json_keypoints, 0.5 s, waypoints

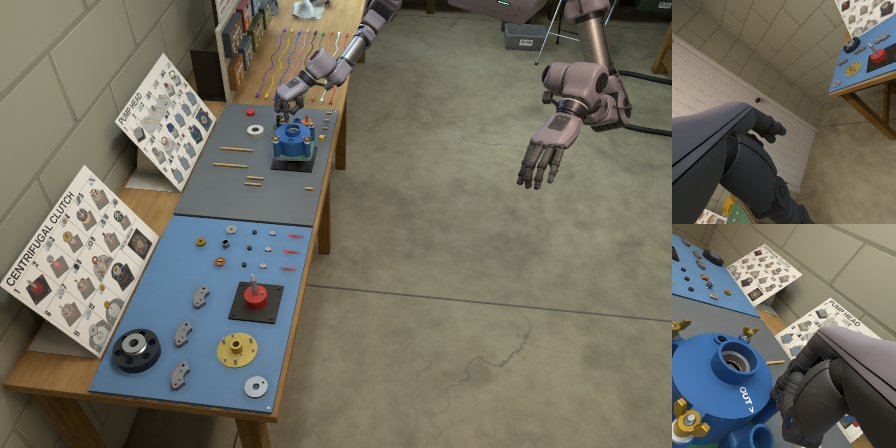R 392 -493 125, 28 -10 -96, 90 -33 29, 0, tips 21 44 81, 20 43 123, 5 43 74, -11 40 66, -27 38 60. L 522 387 407, 26 20 -94, -95 24 -21, 96, tips 15 12 123, 26 -105 124, 5 -106 125, -16 -106 122, -40 -102 103. Base. Camera 1569 616 1213, -57 -43 -70, -61 80 0
{"right": {"points": [359.2, -481.5, 239.4, 383.3, -490.1, 121.7, 401.2, -496.7, 127.6], "thumb": [20.8, 43.5, 80.6], "index": [20.1, 43.5, 123.2], "middle": [5.0, 43.4, 74.2], "ring": [-11.3, 39.9, 66.4], "little": [-27.1, 37.7, 59.9]}, "left": {"points": [490.5, 363.0, 520.7, 467.2, 401.3, 395.1, 577.0, 373.2, 419.8], "thumb": [15.0, 12.0, 123.1], "index": [25.9, -105.4, 124.4], "middle": [5.0, -106.2, 125.3], "ring": [-16.1, -106.3, 121.7], "little": [-39.7, -102.0, 103.2]}, "base": [0.0, 0.0, 0.000]}

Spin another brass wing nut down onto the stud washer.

{"right": {"points": [362.1, -510.5, 246.6, 386.3, -519.1, 128.9, 404.2, -525.7, 134.8], "thumb": [21.3, 43.5, 80.3], "index": [20.1, 44.5, 123.2], "middle": [5.0, 43.1, 74.6], "ring": [-11.2, 39.9, 66.4], "little": [-27.0, 37.7, 59.8]}, "left": {"points": [490.6, 362.5, 520.5, 467.4, 400.6, 394.9, 577.2, 372.5, 419.7]}, "base": [0.1, -0.1, 0.000]}
